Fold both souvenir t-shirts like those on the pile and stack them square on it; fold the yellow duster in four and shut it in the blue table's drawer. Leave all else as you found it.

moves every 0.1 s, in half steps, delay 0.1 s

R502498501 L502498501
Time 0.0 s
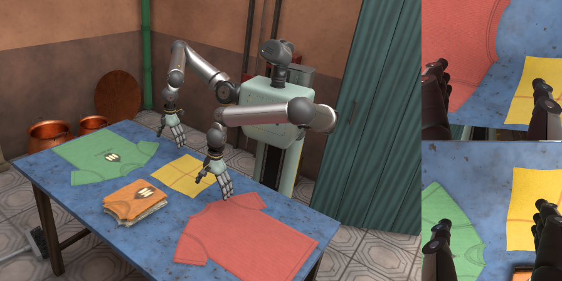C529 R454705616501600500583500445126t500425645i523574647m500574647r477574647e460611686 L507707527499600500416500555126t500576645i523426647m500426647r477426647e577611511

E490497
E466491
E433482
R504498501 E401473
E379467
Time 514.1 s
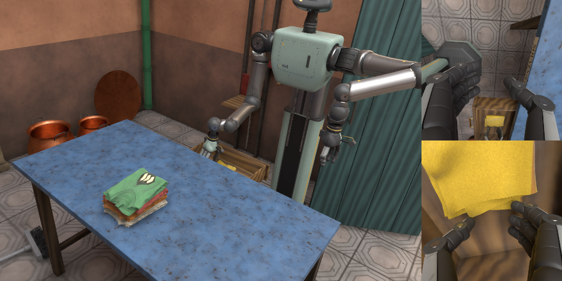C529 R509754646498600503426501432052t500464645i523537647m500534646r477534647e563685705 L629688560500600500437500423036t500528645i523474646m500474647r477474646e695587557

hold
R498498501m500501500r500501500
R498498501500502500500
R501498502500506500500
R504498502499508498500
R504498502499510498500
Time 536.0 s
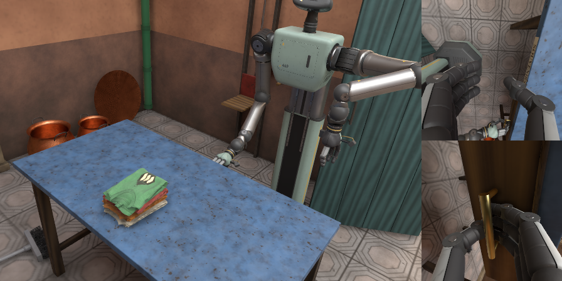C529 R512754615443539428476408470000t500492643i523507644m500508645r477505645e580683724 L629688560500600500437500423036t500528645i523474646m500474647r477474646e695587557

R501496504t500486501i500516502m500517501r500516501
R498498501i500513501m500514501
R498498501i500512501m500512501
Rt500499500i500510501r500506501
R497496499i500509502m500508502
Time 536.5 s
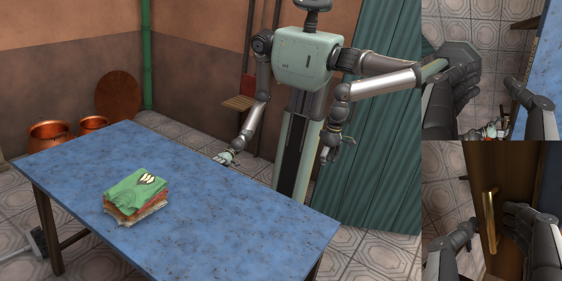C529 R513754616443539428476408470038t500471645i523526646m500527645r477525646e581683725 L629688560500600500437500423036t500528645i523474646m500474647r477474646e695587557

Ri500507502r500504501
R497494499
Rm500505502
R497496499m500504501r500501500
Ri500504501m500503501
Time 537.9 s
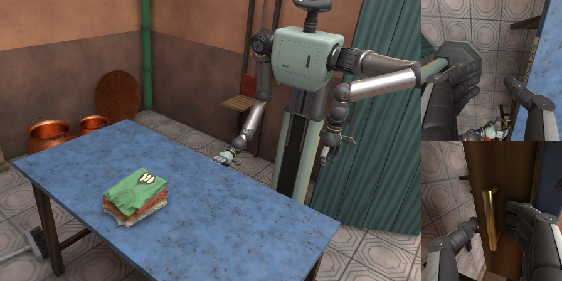C529 R514754618443538428476408470041t500471645i523530648m500530648r477527647e582683726 L629688560500600500437500423036t500528645i523474646m500474647r477474646e695587557

R513494516m500498499
R514492517
R515490519
R513488520
R515488523
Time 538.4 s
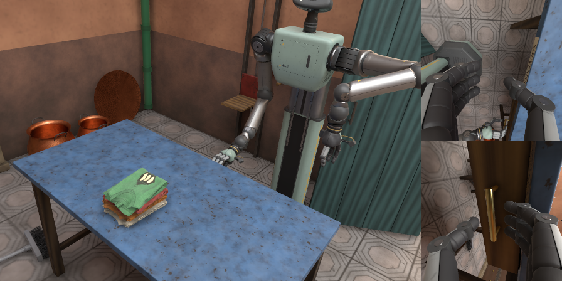C529 R518752622442538428476408470039t500471645i523528647m500528647r477527647e585681730 L629688560500600500437500423036t500528645i523474646m500474647r477474646e695587557

R516484525
R518482527502500499500
R517482530505500497500
R515478533508500495500
R511474536509500492500
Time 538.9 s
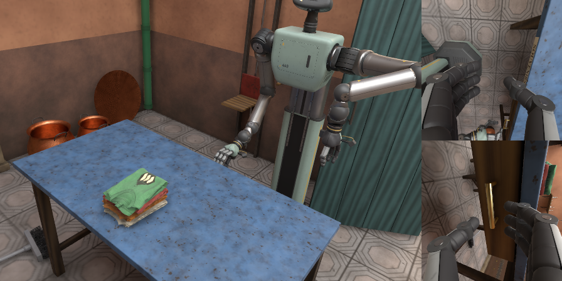C529 R522747629443542429474409467039t500471645i523528647m500528647r477527647e589678738 L629688560500600500437500423036t500528645i523474646m500474647r477474646e695587557

R507470541511500491500
R506468542511500491500
R502466544511500491500
R501466545511500491500
R499466546510500493500
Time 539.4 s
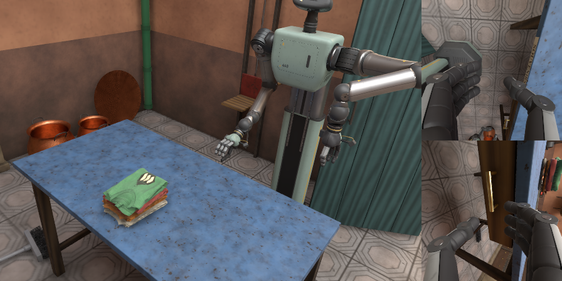C529 R524739640447554434466416458039t500471645i523528647m500528647r477527647e593672749 L629688560500600500437500423036t500528645i523474646m500474647r477474646e695587557

R500466543510500493500
R499468542507500493500
R499470539506500494500
R499474534507500496500
R497478528507500496500
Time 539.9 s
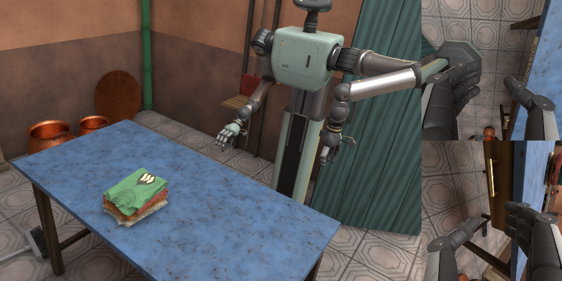C529 R524731651451562439461422452039t500471645i523528647m500528647r477527647e593665760 L629688560500600500437500423036t500528645i523474646m500474647r477474646e695587557

R498486516
R500496507
hold
hold
hold
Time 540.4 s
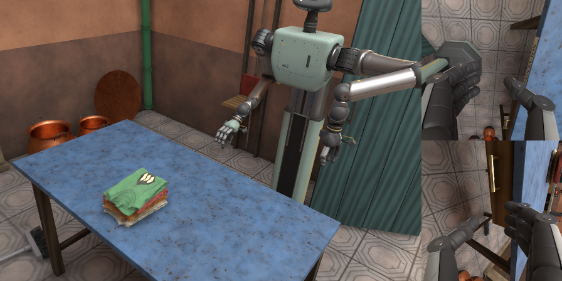C529 R523729654452564440460423450039t500471645i523528647m500528647r477527647e593663763 L629688560500600500437500423036t500528645i523474646m500474647r477474646e695587557

hold
hold
hold
hold
hold
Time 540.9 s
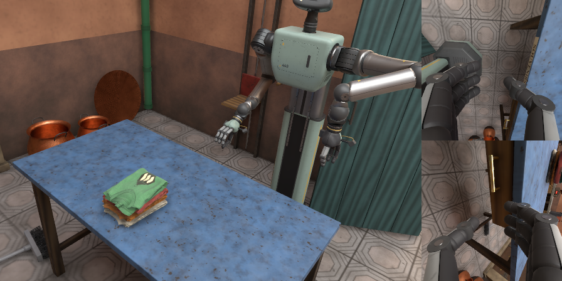C529 R523729654452564440460423450039t500471645i523528647m500528647r477527647e593663763 L629688560500600500437500423036t500528645i523474646m500474647r477474646e695587557

done
